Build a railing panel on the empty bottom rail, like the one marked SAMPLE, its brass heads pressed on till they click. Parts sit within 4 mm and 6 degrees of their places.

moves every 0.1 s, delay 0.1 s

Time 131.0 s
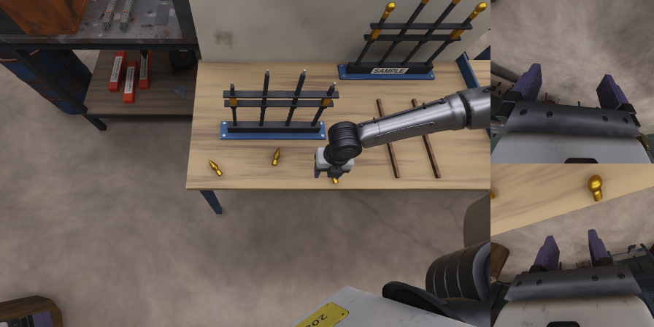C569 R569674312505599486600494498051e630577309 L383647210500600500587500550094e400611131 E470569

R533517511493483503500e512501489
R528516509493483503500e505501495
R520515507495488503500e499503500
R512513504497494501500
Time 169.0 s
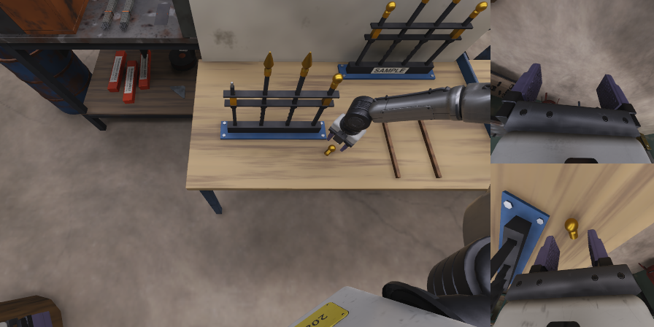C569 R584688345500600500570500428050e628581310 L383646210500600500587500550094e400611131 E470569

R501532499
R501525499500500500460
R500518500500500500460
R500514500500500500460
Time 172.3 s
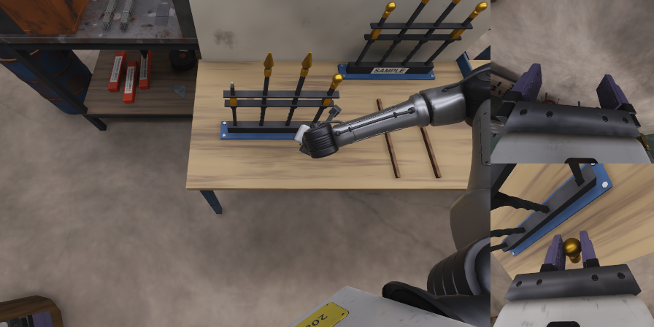C569 R547668342505583556592517466027e613585320 L383647210500600500587500550094e400611131 E470569

R451467502515489495500
R453465504514489495500
R453463507514489496500
R455462511514489496500
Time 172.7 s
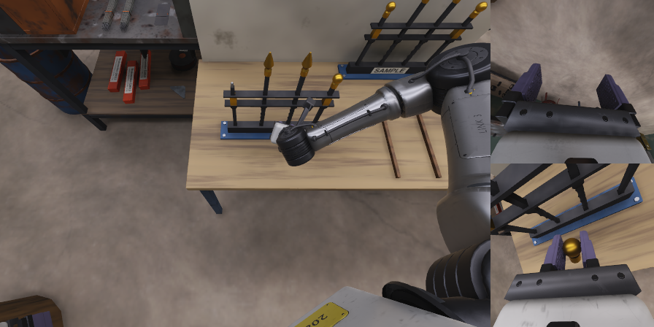C569 R527653344500569572598516485027e598584327 L383647210500600500587500550094e400611131 E470569

R457461514514490496500
R460459519515490497500e470482511
R462458523515490498500
R465459527516491498500
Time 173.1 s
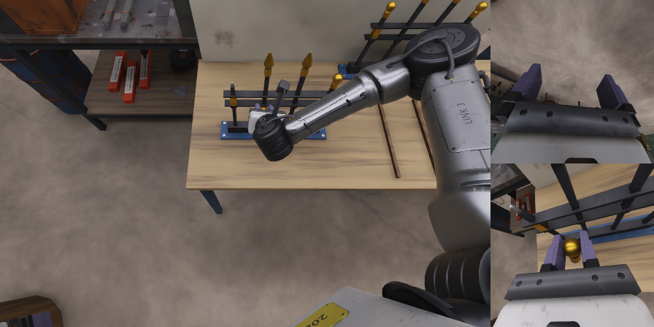C569 R510636351491552585599513503027e585577332 L383646210500600500587500550094e400610131 E470569

R467461530517491498500
R471466531518491498500
R474471531518492498500
R480480528518492497500
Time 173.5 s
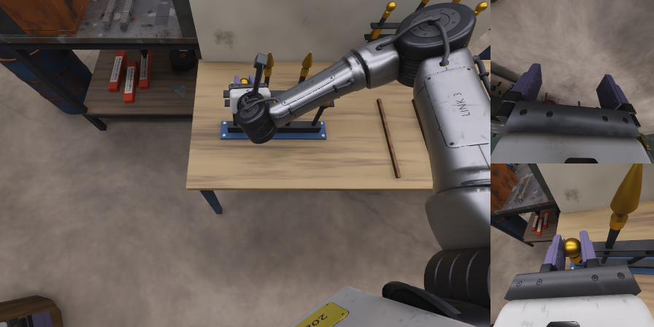C569 R497622364481530593598507517027e578572333 L383646210500600500587500550094e400610131 E470569

R483488524517493497500e488495502
R489500517512495497500
R493507510506497499500
R498507504
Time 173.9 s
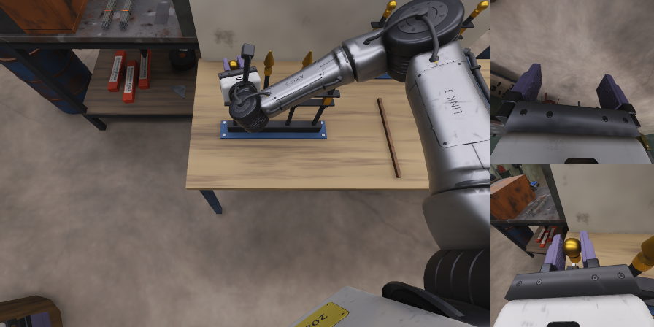C569 R492619371475515596597500525027e574570334 L383646210500600500587500550094e400610131 E470569

R500504501501500500500
hold
hold
R498503497
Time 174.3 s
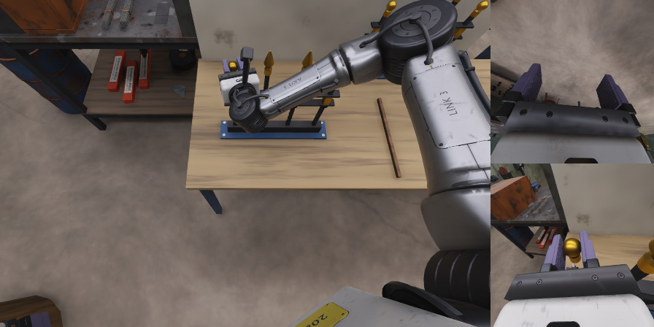C569 R492620372475513596597500525027e573572334 L383646210500600500587500550094e400610131 E470569

R497505494
R497506494500499500500
R498506496
R499506499
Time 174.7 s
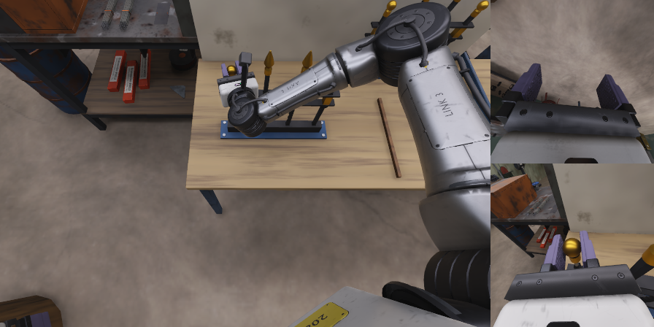C569 R491622370474513596597500526027e572573334 L383646210500600500587500550094e400610131 E470569

R500506500
R500508500
R500510500
R500510500
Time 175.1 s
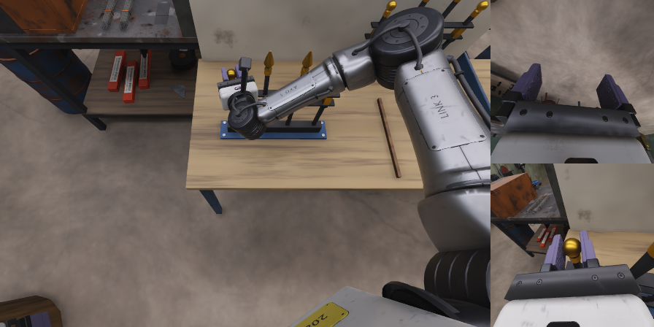C569 R490626370474513596597500526027e571576334 L383646210500600500587500550094e400610131 E470569

R501512499
R501514497
R501517496
R501518495498500499500
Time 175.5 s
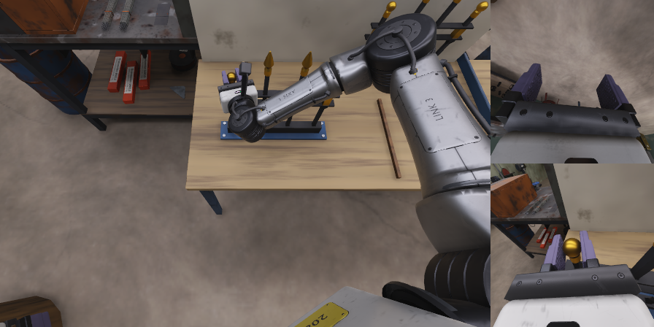C569 R490628369474511596597500526027e570578333 L383646211500600500587500550094e400610131 E470569

R502519494
hold
hold
R503519494
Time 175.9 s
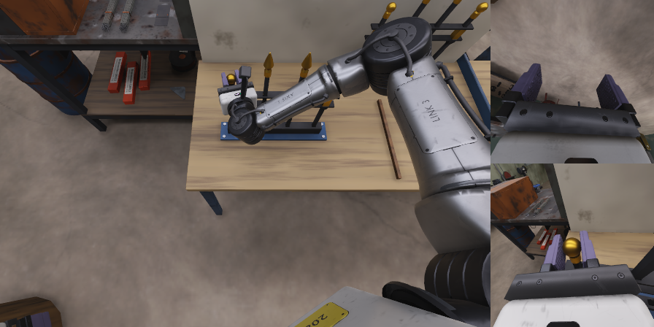C568 R490629369474510596597501526027e570579333 L383646211500600500587500550094e400610131 E470569

hold
R503518494
R503513495
R503508496
R502502498e500495500
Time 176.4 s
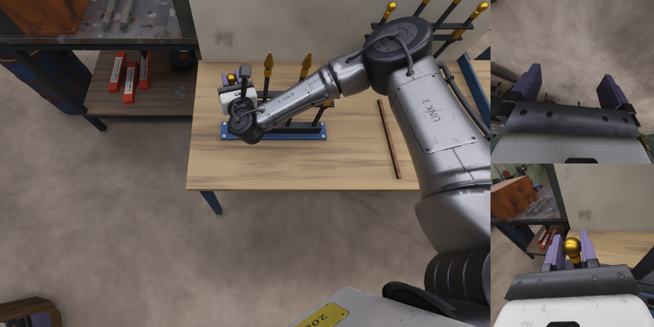C569 R490628369474511596597501526027e570579333 L383646211500600500587500550094e400610131 E470569

R501497500e500491501
hold
R500496501
hold
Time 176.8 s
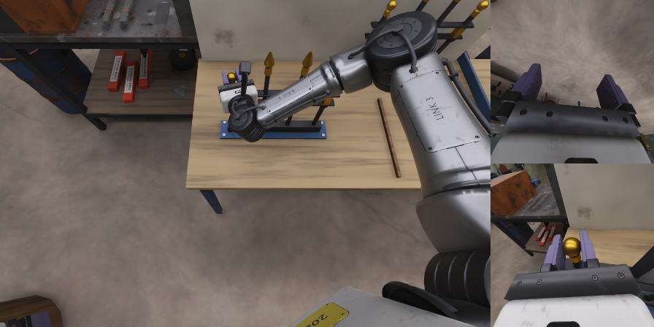C569 R491629369474514596597500526027e570577334 L383646210500600500587500550094e400610131 E470569

hold
hold
R500499501
R500501501501500500523
hold
